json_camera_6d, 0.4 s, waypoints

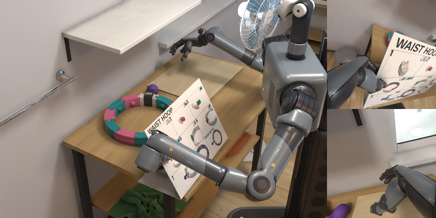R 75 -280 2281, -61 79 5, -56 -47 69, 72, tips 17 3 124, 28 91 125, 6 91 125, -13 40 66. L 4 181 1600, 68 9 73, 73 -18 -66, 0, tips 17 -39 124, 24 -52 126, 6 -53 124, -13 -54 121. Camera 1205, -2 -82 -57
{"right": {"position": [0.075, -0.280, 2.281], "rotation": [-0.567, -0.391, -0.725, -0.556, -0.467, 0.687], "gripper": 0.072, "thumb": [0.017, 0.003, 0.124], "index": [0.028, 0.091, 0.125], "middle": [0.006, 0.091, 0.125], "ring": [-0.013, 0.040, 0.066]}, "left": {"position": [0.004, 0.181, 1.600], "rotation": [-0.074, -0.979, 0.191, 0.732, -0.184, -0.656], "gripper": 0.000, "thumb": [0.017, -0.039, 0.124], "index": [0.024, -0.052, 0.126], "middle": [0.006, -0.053, 0.124], "ring": [-0.013, -0.054, 0.121]}}

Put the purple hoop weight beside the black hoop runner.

{"right": {"position": [0.075, -0.280, 2.281], "rotation": [-0.567, -0.392, -0.725, -0.556, -0.467, 0.687], "gripper": 0.072, "thumb": [0.017, 0.003, 0.124], "index": [0.027, 0.090, 0.125], "middle": [0.006, 0.091, 0.125], "ring": [-0.013, 0.040, 0.066]}, "left": {"position": [0.032, 0.149, 1.644], "rotation": [-0.077, -0.979, 0.189, 0.731, -0.184, -0.657], "gripper": 0.000, "thumb": [0.024, -0.071, 0.108], "index": [0.022, -0.032, 0.116], "middle": [0.006, -0.044, 0.119], "ring": [-0.014, -0.051, 0.120]}}
